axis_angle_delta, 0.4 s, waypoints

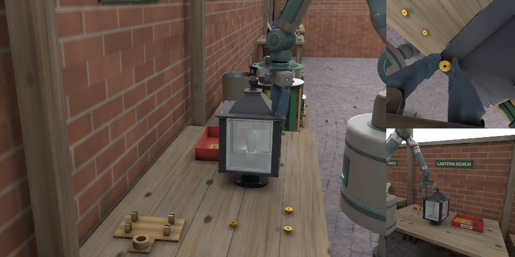R 406 -175 306, 1 1 -100, 60 -80 0, 22. Base. Camera 169 1271 684, 34 -90 -29, -94 -35 -1

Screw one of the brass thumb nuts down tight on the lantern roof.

position: -1.0 -0.4 -0.1; rotation: 0.00 0.01 -1.00 45.4; gripper: 3.2
base: 0.0 0.0 0.0
